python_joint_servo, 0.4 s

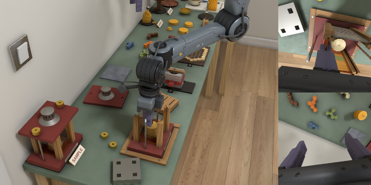R joints -35 -1 9 136 24 -102 -31, 218 -326 265, 0 0 -100, 0 100 0, 94. L joints -5 -4 11 92 36 -85 96, 374 342 129, 1 0 -100, -59 -80 -1, 2. Torso joints 787. Base. Camera 639 1112 869, -23 -76 -60, -96 29 0
right.servo_j([-0.609, -0.012, 0.165, 2.367, 0.415, -1.781, -0.549])
right.gripper.move(0.094)
left.servo_j([-0.082, -0.066, 0.197, 1.608, 0.625, -1.489, 1.680])
left.gripper.move(0.002)
torso.move(0.787)
base.move(0.000, 0.000, 0.000)

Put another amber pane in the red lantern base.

right.servo_j([-0.608, -0.012, 0.166, 2.367, 0.415, -1.781, -0.551])
left.servo_j([-0.080, -0.075, 0.203, 1.597, 0.621, -1.475, 1.677])
left.gripper.move(0.000)
